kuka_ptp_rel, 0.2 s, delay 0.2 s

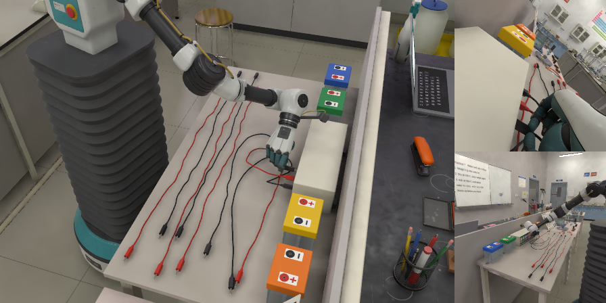R joints -15 55 62 34 -103 146, 56 -703 40, -25 -8 -97, -94 -21 26, 0, tips 17 36 106, 19 54 107, 6 45 63, -10 43 56, -22 42 51. Torso joints 412. Base. Camera -849 -1136 1019, 60 43 -67, 58 -81 0

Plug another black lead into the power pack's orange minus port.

PTP_REL {A1 2.97, A2 -0.78, A3 -3.47, A4 -2.43, A5 0.61, A6 -2.40}
SET_thumb({thumb_x 0.0, thumb_y 1.5, thumb_z -1.0})
SET_index({index_x 0.5, index_y -1.5, index_z -1.0})
